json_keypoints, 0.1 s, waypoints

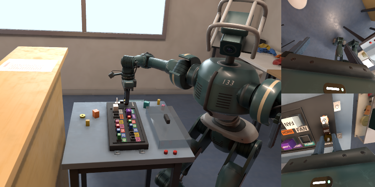R 279 -397 57, 1 0 -100, -51 -86 0, 24. L 392 408 261, 0 0 -100, 0 -100 0, 110. Base. Camera 1020 497 620, -62 -66 -41, -75 66 6
{"right": {"points": [277.9, -397.1, 176.8, 289.9, -378.6, 56.9, 267.5, -416.3, 56.8]}, "left": {"points": [391.8, 407.7, 381.0, 391.7, 342.7, 261.0, 391.7, 472.7, 261.1]}, "base": [0.0, 0.0, 0.000]}

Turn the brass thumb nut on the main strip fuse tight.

{"right": {"points": [278.2, -397.4, 176.9, 292.7, -374.8, 57.0, 265.5, -420.2, 56.8]}, "left": {"points": [391.6, 407.8, 381.3, 391.6, 342.9, 261.3, 391.6, 472.9, 261.3]}, "base": [-0.4, 0.0, 0.000]}
